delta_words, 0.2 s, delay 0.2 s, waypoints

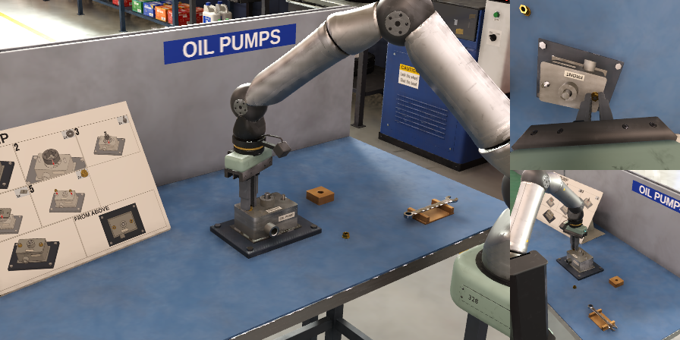R -7 647 1333, 0 100 0, -56 0 -83, 12. Base. Camera 734, 0 39 92, 100 -1 0

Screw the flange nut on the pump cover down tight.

R down 1 cw 55 close 12 B500500500
